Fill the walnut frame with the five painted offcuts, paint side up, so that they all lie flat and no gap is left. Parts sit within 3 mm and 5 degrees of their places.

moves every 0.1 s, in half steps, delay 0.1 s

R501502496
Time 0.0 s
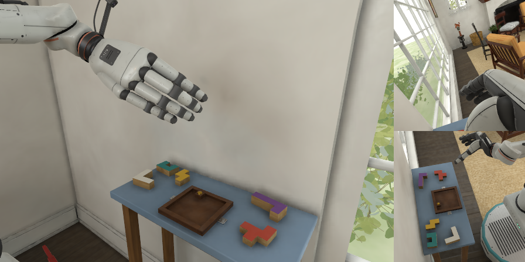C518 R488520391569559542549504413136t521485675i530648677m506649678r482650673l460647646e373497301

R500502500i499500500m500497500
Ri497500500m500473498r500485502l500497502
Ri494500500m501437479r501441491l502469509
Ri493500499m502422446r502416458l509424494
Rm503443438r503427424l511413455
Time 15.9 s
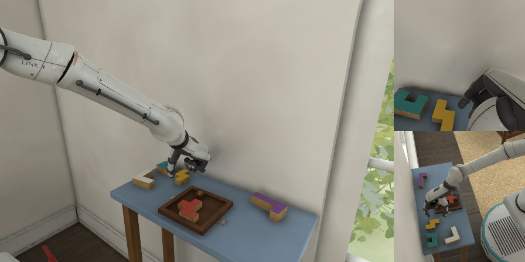C518 R484602452474592528576501565046t521520676i521613678m509562605r486557594l469556584e411494347

R498512519506480499500
R498514509504490501500
R500512500502496501500
R500508497
hold
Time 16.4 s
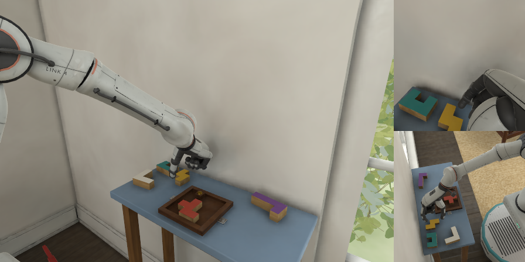C518 R483604457470592527564499577046t521520676i521613678m509562605r486557594l469556584e416496352

hold
hold
R503510497
R503518497
R503528497
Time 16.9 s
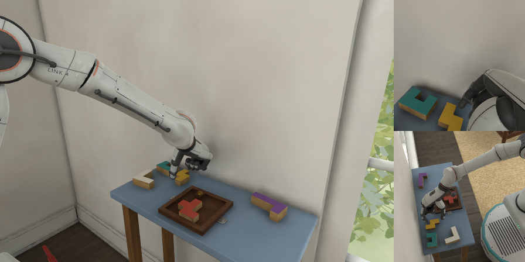C518 R484606457470592527564499577046t521520676i521613678m509562605r486557594l469556584e417496352

R501530496t500504500i500497500
R501526496i500498500
R503518497t500506500i500496500m500500497r500501497l501500498
R501510498t500502500m500501500r501500500l501500500
R500504497t500503500i500496500m500500499r500500499l501500500
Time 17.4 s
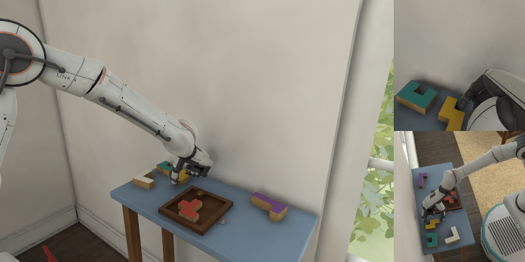C518 R484612457470591527564499577040t521525676i521610678m509562604r486557592l470556583e420498354

Rt500499500i500499500m500500502r500500502l500500502
Rl500500501
Rt500502500i500498500r500500501
Rt500505500i500496500
hold
Rt500505500i500496500
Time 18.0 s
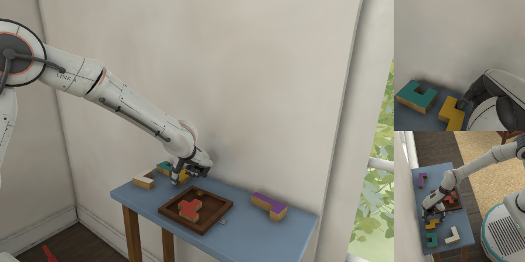C518 R484612457470591527564499577036t521527677i522606678m509562606r486557594l470556585e420498354

Rt500504500i500496500
Rt500499500i500501500
Rt500502500i500497500m500500499r500500499l501500499
Rt500504499i500496499m500500495r500500496l501500496
R501500496
R502488494t500505499i500496499m500500495r500500496l501500496
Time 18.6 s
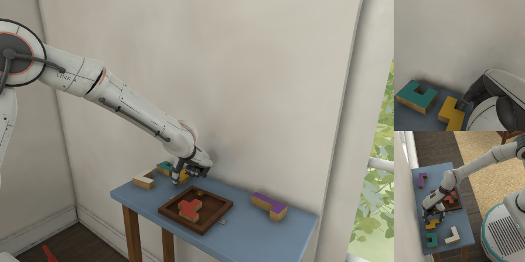C518 R484612457470592527564499577031t521530677i522604678m509562603r486557592l470556582e420498354

R503472490m500500495r500500496l500501496
R508460471r500500496
R516460449500498500500m500500496r500501497
R525472428502498501500r500501498l500501498
R528488415502496504500
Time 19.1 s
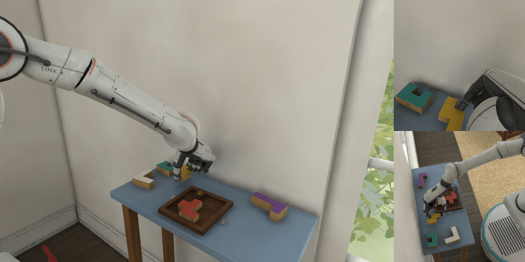C518 R486603449470592527564498577031t521531676i521604678m509562596r486557586l470557578e416495349

R530498406m500501499r499502498
R531498404500498503500
R532500403500498503500
R532500403499496504500
R532500403499496504500
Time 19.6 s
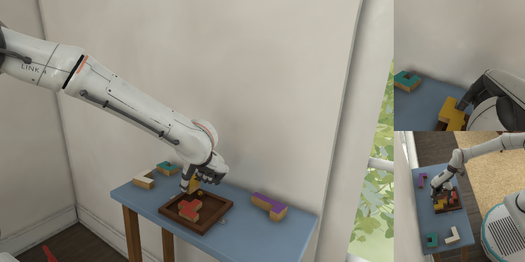C518 R494602425468590528563498578031t521531676i521604678m509563594r486559584l469558576e416494342

R531500404500496503500
R529502410
R529502420499498504500
R521502440
R513504462
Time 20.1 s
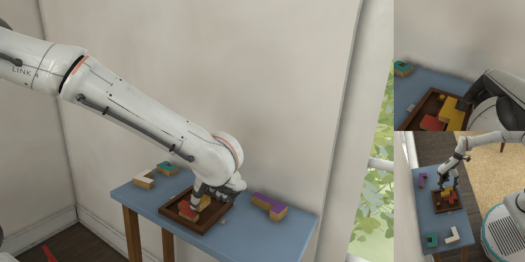C518 R501601402465589528561498579031t521531676i521604678m509563594r486559584l469558576e419495337

R507508482
R503514493500498500500
R500516497
R500516497
hold
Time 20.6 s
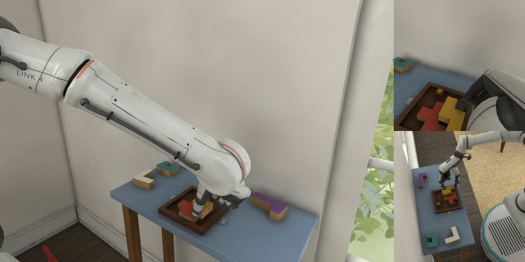C518 R502603399465589528560499580031t521531676i521604678m509563594r486559584l469558576e422495336

hold
hold
R503504497
R503510497499500502500
R501514498
R501514498
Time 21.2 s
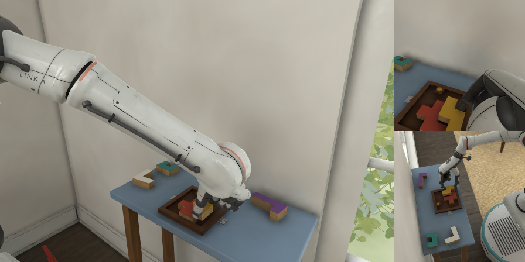C518 R502605399464589528560499580031t521531676i521604678m509563594r486559584l469558576e423496336

R497514497
R495512496
R497512497
R501512496
R499512494
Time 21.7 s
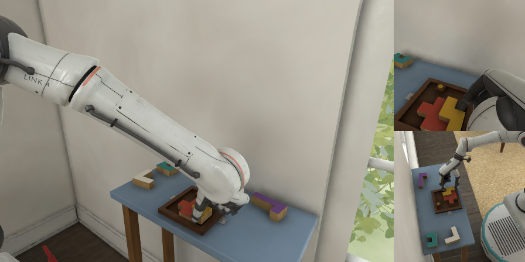C518 R502608399464589527560500580031t521531676i521604678m509563594r486559584l469558576e424496336

hold
R499502494
hold
hold
R501502498
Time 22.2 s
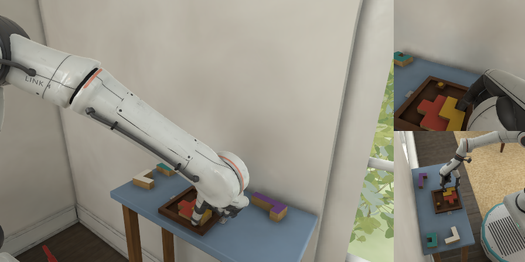C518 R501609398464589527560500580031t521531676i521604678m509563594r486559584l469558576e424496336

hold
R501502498502500501500
R500502497t500503500
Rt500501500i500499500
Rt500499500i500501500
R501500496t500499500i500502500
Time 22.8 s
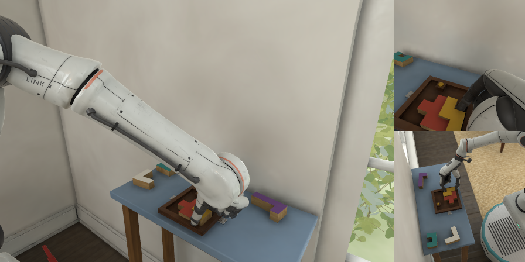C518 R501610398464589528560500580032t521530677i521604678m509563594r486559584l469558576e425497336

R499502494t500498500i500502500
Rt500497500i500503500
R498502496
Ri500502500
Rt500497500m500499505r500500503l501498503
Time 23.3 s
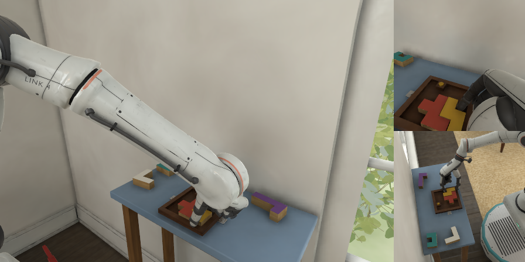C518 R501610398464589528560500580037t521527676i521608678m509563594r486559584l469558576e424497336

R501498498m500499508r500501505l501498506
R500490500t500498500m500500508r500501505
R497480503500504500500m500500506r500500503l500500505
R493476515500510500500r500499502
R486476527499518502500t500497500i500503500r500499502
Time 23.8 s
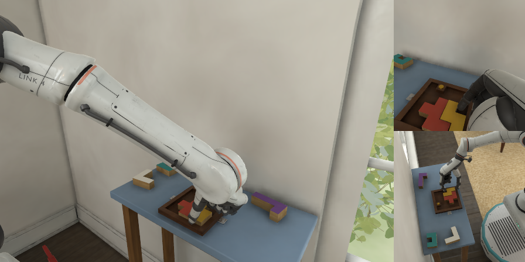C518 R500606399464589529562500578039t521524676i521608678m509562604r486559590l469556583e422496336

R480486540497526503500t500492500i500508500m500500501r500499502l501500501
R474494551495532503500t500487500i500513500r500499502
R472498557493534505500t500484500i500516500
R473498555492534504500r500499502
R474500551492532501500
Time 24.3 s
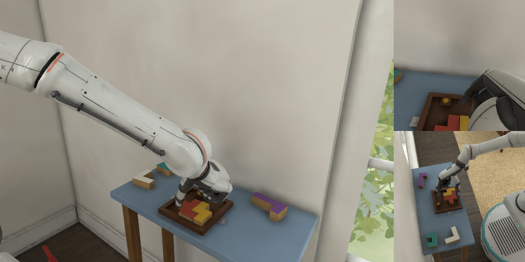C518 R494603413469589533581506559062t521510677i521624678m509562605r486558593l470556584e409492337

R477498548492530501500
R479498542494526501500
R484500533496520499500
R486500527497518497500
R487500528498518499500
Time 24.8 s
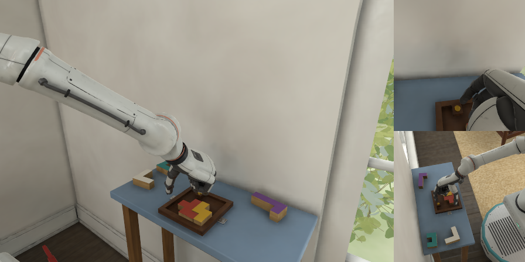C518 R489603425477591534592509537067t521506676i521627678m509562605r486557594l470556584e400491337

R487500526498518499500
R490502522498516499500
R490502522498516499500
R488502521498516499500
R490500522498516499500
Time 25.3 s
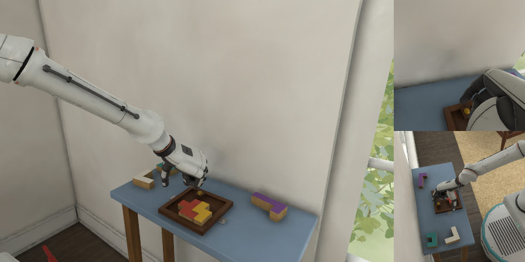C518 R486603433485592535597508522067t521506676i521627678m509562605r486557594l470556584e398490337

R490498522498516499500
R490498525498518499500
R489498527497518497500
R487498528497518497500
R481498539497524497500
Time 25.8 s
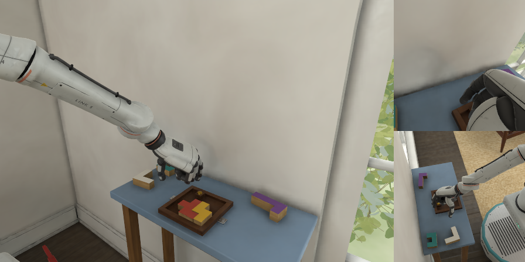C518 R482602441492593535600506506067t521506676i521627678m509562605r486557594l470556584e398491339

R474498554498532496500
R471496561497536495500
R471498561498536496500
R469500560501536496500
R471502559502534494500
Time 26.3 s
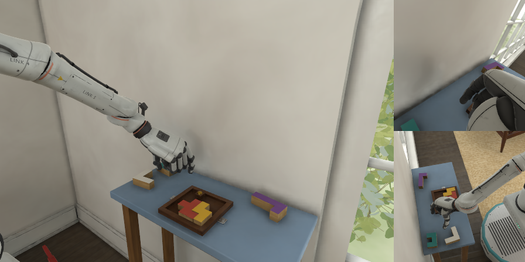C518 R476601457507594533597502475067t521506676i521627678m509562605r486557594l470556584e401493351

R471500559505534494500
R471500559507534495500
R471500559505534497500
R472502557505532497500
R477508548504528498500
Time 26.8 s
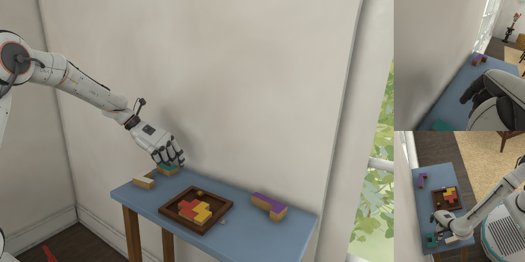C518 R468600473523592532583498444067t521506676i521627678m509562605r486557594l470556584e402500371

R483514537503522500500
R490516522502512501500
R497514507502504501500
R501506498
hold
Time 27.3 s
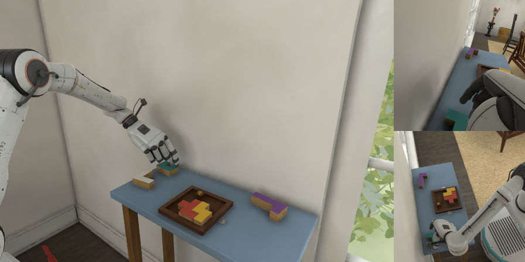C518 R465603481529591529574498433067t521506676i521627678m509562605r486557594l470556584e401508384

hold
hold
R501510496
R501520496499502502500
R501528496
R501528498500500500500t500504500i500495500
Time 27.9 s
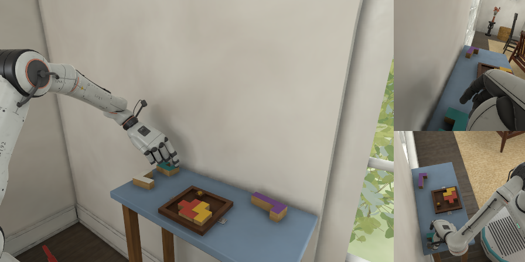C518 R465606481528591529574499432067t521506676i521627678m509562605r486557594l470556584e402508384

R500526497t501505500m500500499r500500499
R500518497t501506501i501493501m500500496r500500496l500500497
R501510496t500502500i500498500m500500501r499500500l500499500
Ri500500501m500500502r500500501l500500501
Ri500502500
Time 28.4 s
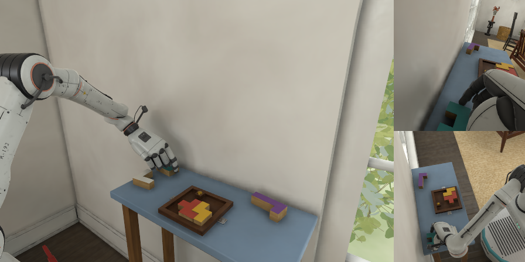C518 R465611481528591529574499432059t521511677i522621678m509562603r486557591l470556583e402510386

Ri500501500
hold
hold
R500498497
hold
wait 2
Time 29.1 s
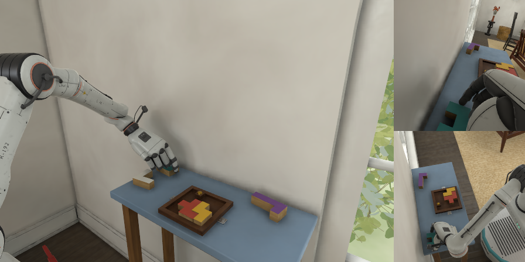C518 R465611481528591529574499432060t521511677i521622678m509562606r486557594l469556585e402510386

Rt500505500i500495500
hold
Rt500505500i500495500
Rt500505500i500495500
Rt500501500i500499500
Rt500504500i500496500m500500497r500500498l501500498
R501492496m500499495r500500496l501500496
R502478494500502500500t500505500i500495500r500500496
